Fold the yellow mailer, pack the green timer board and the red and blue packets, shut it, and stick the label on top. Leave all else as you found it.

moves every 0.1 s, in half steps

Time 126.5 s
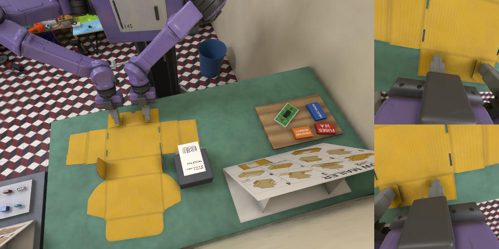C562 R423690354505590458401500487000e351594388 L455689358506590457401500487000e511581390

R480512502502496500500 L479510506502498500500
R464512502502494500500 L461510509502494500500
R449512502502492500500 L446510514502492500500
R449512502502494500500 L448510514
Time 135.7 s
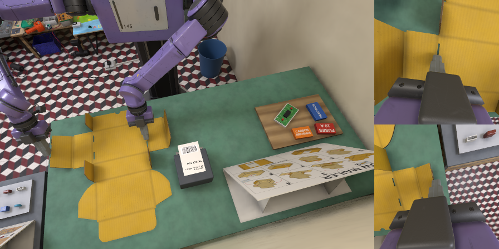C562 R366680316508591458402499478000e329602410 L455691337508590458402500482000e513591386

R561474511
R565486514
R567496514e512490485
R565508512
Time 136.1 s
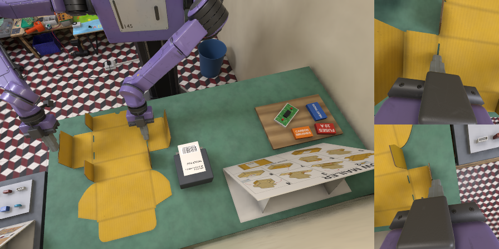C562 R376675318508591458402499478000e331598408 L455691337508590458402500482000e513591386

R563514512
R561522511
R557532511
R549542510
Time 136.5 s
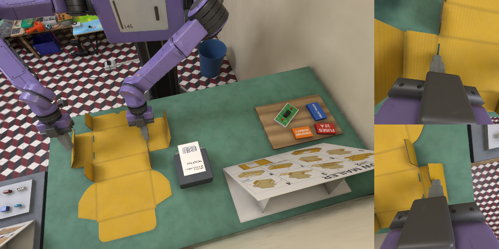C562 R389678321509591458402499478000e335597403 L455691337508590458402500482000e513591386

R541548509
R531554508e517514474
R522546505 L500502500
R510504501 L500466500502498500500
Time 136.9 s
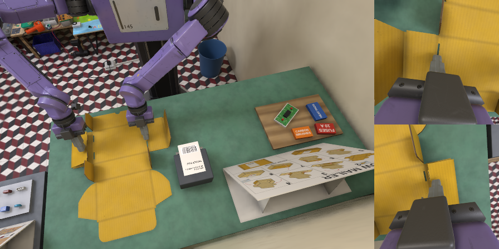C562 R395687322509591459402499478000e338598398 L455691337508590458402500482000e513591386

R500454500 L500422500500496500500e516458516
R494416499 L502388500500494500500e523442525
R490408503500498500521 L511384507500494500525e531440530
R470426500 L544416517e550446532
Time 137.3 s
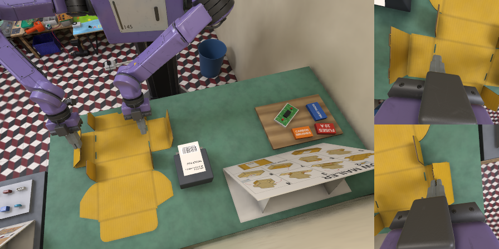C562 R394676322509591459403500478018e336595402 L456675337509591459402500479000e517583389

R448450498500500500532 L579454530500498500540e577456533
R428472495 L604482537500498500525e592466537
R424484497 L606490539e592476539
R442492499 L577494530
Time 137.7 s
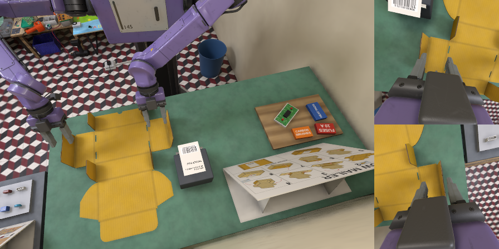C562 R385669322510591459403500477050e330597410 L469669342509590458402499478050e532576396

R468496500 L542498517
R488500501 L515502506502500498500
L504502500
hold
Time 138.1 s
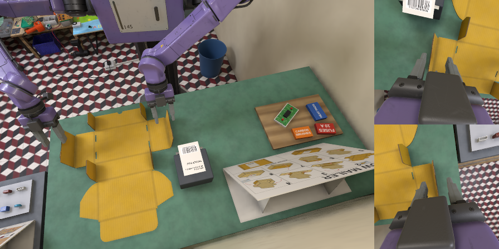C562 R379669322510591459403500478050e328598412 L476668345509591459403500478050e536575398

R500500500
hold
R502504500 L502504500
R512524503502500496500 L510524499500500504500
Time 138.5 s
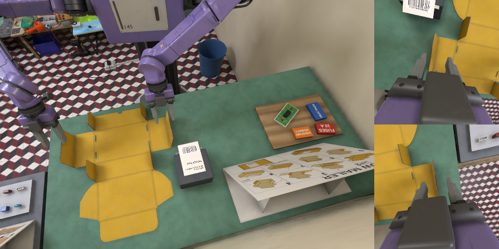C562 R379669322509591459403500478050e329598412 L476668345509591459403500478050e536575398

R519548508503500490500 L516550498497500510500
R519568508503502488500 L514568498496502514500e526540485
R512570503502502486500 L506572499496502514500e521546480
R504550500 L500550500
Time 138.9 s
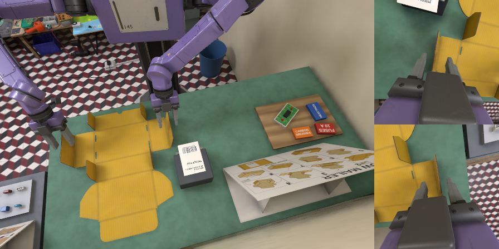C562 R382679323515591460403506478050e329600410 L479679344503590457403493478050e539581396

R500524500
hold
R500500502500500500460 L500500502500500500460
R502500502500500500460 L500500500500500500460
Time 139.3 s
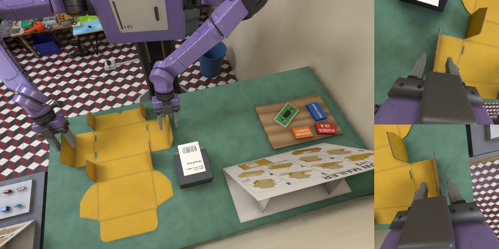C562 R382682323516590460403508479050e329601409 L478682344502590457403492478050e540582395

R502500500500500500460 L500500500500500500460
R500500500500500500488 L500500500500500500480
hold
hold
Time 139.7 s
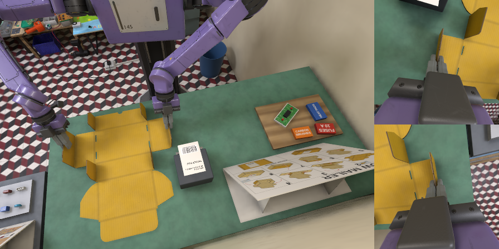C562 R382682323516590460403508479006e329601409 L478682344502590457403492478007e540582395

hold
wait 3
R502496500 L498496500
R508476501499500508500 L492476497503500492500
R516452504498500516500 L484452496504500484500
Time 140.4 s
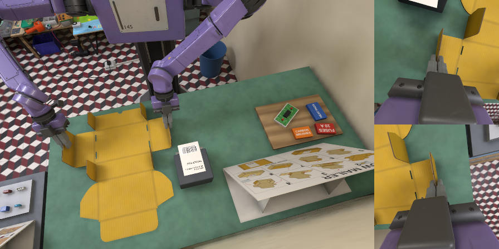C562 R383680323514591460402505479006e329601409 L478679344504591458403494478006e539582395

R529434508495500524500e518462488 L471434492505500476500e443462503
R543430511495500526500e527454479 L457428491505500474500e430464499
R561434513493500527500e542446469 L439432489505502472500e412474495
R575442515495498526500 L425440485505502476500e402484492
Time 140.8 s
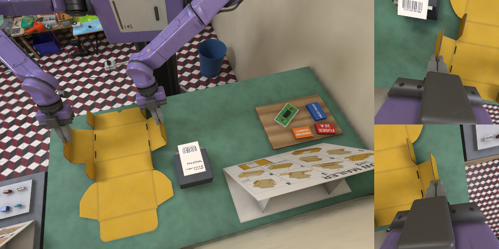C562 R389669324500590457403490479006e334593406 L472669343518590461403510478007e526575395

R578458518495498524500 L421456484505502476500e398496492
R574470517495500522500 L425468485505502478500e400506492
R561484515498500516500 L439482489502500484500e420512494
R541490509499500512500 L457492493501500490500
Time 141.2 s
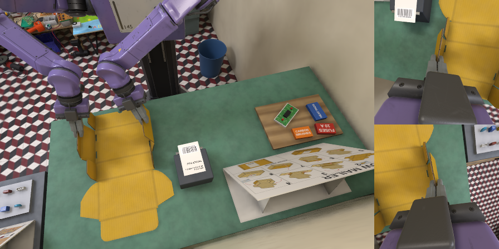C562 R401663327487588454405475480006e346583398 L459662340531588464405525479006e509576393

R523496507
R510498503500500502534 L490498499498502498534
hold
hold
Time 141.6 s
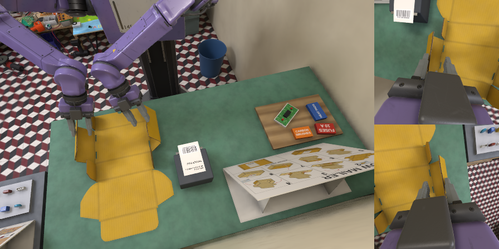C562 R404662328485587453406473480040e349581397 L456662339533587464406527479040e505576393

R500500500 L500500500
R502500498502496500500 L500500502502502502500
R509492495504484500500 L496492520502516502500
R517484492508470503500 L491484539503530504495
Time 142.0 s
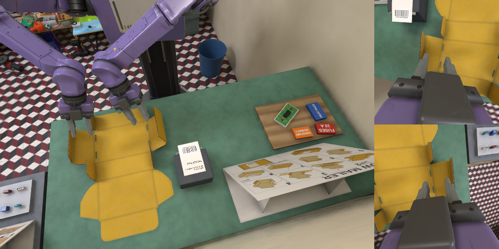C562 R405662327487588454407473474040e349581397 L456661341530588463405526485040e506576394

R524484489512460503500 L482484550505542507500
R530492486514458504503 L472488551505544509494e546492504
R532506482514456504500 L462500546505546507500e535506494
R535514480512456503500 L453510539505546507494
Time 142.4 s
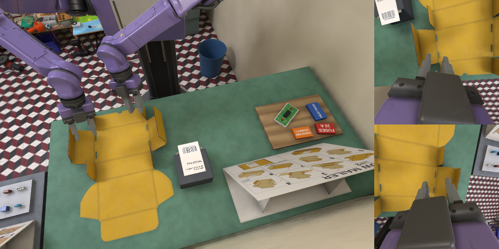C562 R410661325496591459418474449043e349583395 L450660350515590459403522512023e514574395

R535518478512456503500e509528475 L447516536505546507500
R533520480512456503503 L443516537505544507494
R533520480512456503500 L445516538505544507500
R535520480512456503500 L443516535505544509494e508532483
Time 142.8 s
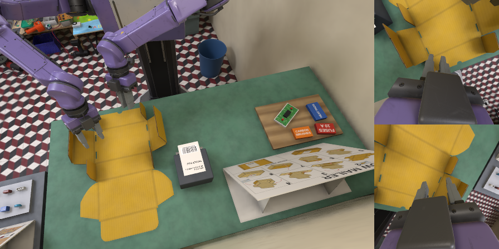C562 R416665321504594467436477426046e352588391 L440663357500591460410518539011e515577392

R532522482512458503500 L443518535507546509500e508536481
R530526482512458503503 L445518536507546509496e506538481
R526528485512456503500 L445518536505546507500e502538480
R524530487512456503500 L445520536505544507500
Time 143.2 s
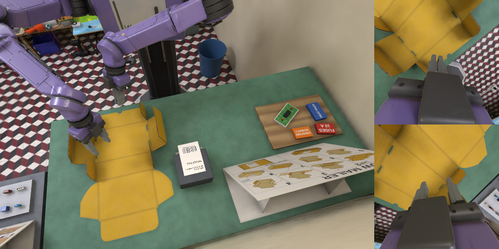C562 R422669318510597476459482410049e356593386 L430666363485593465424512564005e516583389

R520532488512456503500 L448526532505544509500
R517534490512456503500 L452532528505544509495
R515538492512456503500 L457538525505546509500
R515540494512458503500e525542479 L459542521505546509500e502564480
